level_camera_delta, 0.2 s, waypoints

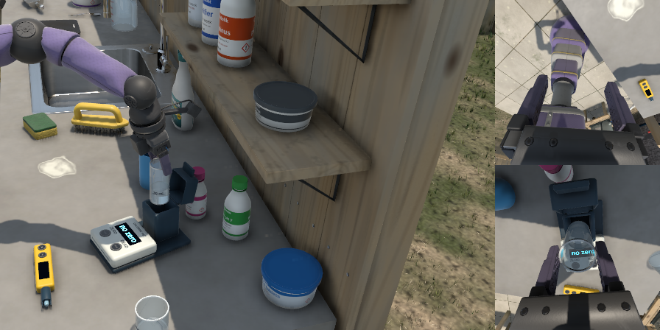R -127 631 974, 20 97 16, 60 0 -80, 41. L -577 518 1207, 0 100 0, 91 0 -43, 68. Camera 826, 5 54 84, 100 -9 0

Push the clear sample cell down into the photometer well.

R502501498500500500495 L500500500500500500500
